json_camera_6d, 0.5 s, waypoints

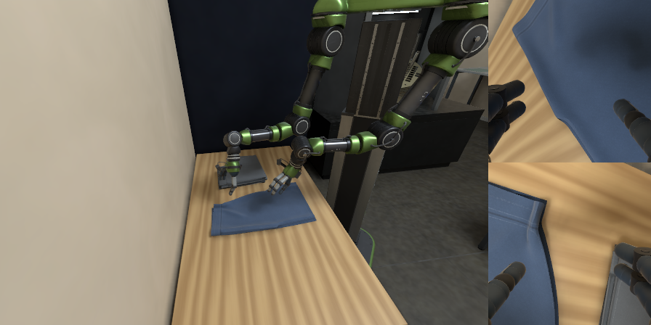R -88 111 1102, -30 78 55, -45 -62 64, 90, tips 0 -54 145, 12 53 147, -12 53 147. L 151 131 1014, -55 81 18, 51 16 85, 89, tips 0 54 146, 12 -53 147, -12 -52 147. Base. Camera 761, -4 -86 -51
{"right": {"position": [-0.088, 0.111, 1.102], "rotation": [-0.842, 0.057, -0.536, -0.451, -0.619, 0.643], "gripper": 0.090, "thumb": [0.000, -0.054, 0.145], "index": [0.012, 0.053, 0.147], "middle": [-0.012, 0.053, 0.147]}, "left": {"position": [0.151, 0.131, 1.014], "rotation": [-0.660, -0.560, 0.500, 0.508, 0.158, 0.847], "gripper": 0.089, "thumb": [0.000, 0.054, 0.146], "index": [0.012, -0.053, 0.147], "middle": [-0.012, -0.052, 0.147]}, "base": [0.000, 0.000, 0.000]}

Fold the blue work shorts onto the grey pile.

{"right": {"position": [0.002, 0.097, 1.102], "rotation": [-0.385, 0.321, -0.865, -0.797, -0.589, 0.135], "gripper": 0.090, "thumb": [0.000, -0.054, 0.145], "index": [0.012, 0.053, 0.146], "middle": [-0.012, 0.053, 0.146]}, "left": {"position": [0.128, 0.167, 0.949], "rotation": [-0.240, -0.519, 0.820, 0.789, 0.388, 0.477], "gripper": 0.090, "thumb": [0.000, 0.054, 0.146], "index": [0.012, -0.053, 0.147], "middle": [-0.012, -0.053, 0.147]}, "base": [0.000, 0.000, 0.000]}
